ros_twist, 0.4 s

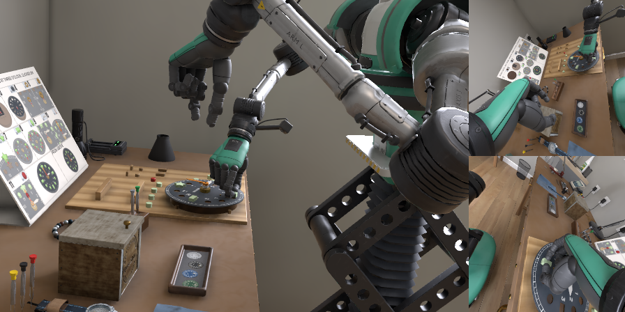R 327 -90 816, 1 2 -100, 38 92 2, 2, tips 18 34 106, 19 57 108, 6 45 63, -10 43 56, -22 42 51. L 401 231 1063, 0 0 -100, -57 82 0, 17, tips 15 -24 124, 15 -69 126, 7 -43 74, -10 -40 66, -21 -39 60. Base. Camera 386 1011 1206, -5 -97 -26, -99 3 10

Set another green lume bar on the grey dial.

right_twist: {linear: {x: 0.007, y: 0.002, z: -0.006}, angular: {x: 0.03, y: -0.03, z: -0.10}}
right_gripper: {position: 0.000}
right_thumb: {thumb_x: 0.000, thumb_y: 0.000, thumb_z: 0.000}
right_index: {index_x: 0.000, index_y: 0.000, index_z: 0.000}
right_middle: {middle_x: 0.000, middle_y: 0.000, middle_z: 0.000}
right_ring: {ring_x: 0.000, ring_y: 0.000, ring_z: 0.000}
right_little: {little_x: 0.000, little_y: 0.000, little_z: 0.000}
left_twist: {linear: {x: 0.000, y: 0.000, z: 0.000}, angular: {x: 0.00, y: 0.00, z: 0.00}}
left_gripper: {position: 0.018}
left_thumb: {thumb_x: 0.000, thumb_y: 0.000, thumb_z: 0.000}
left_index: {index_x: 0.000, index_y: 0.000, index_z: 0.000}
left_middle: {middle_x: 0.000, middle_y: 0.000, middle_z: 0.000}
left_ring: {ring_x: 0.000, ring_y: 0.000, ring_z: 0.000}
left_little: {little_x: 0.000, little_y: 0.000, little_z: 0.000}
cmd_vel: {linear: {x: 0.000, y: 0.000}, angular: {z: 0.000}}
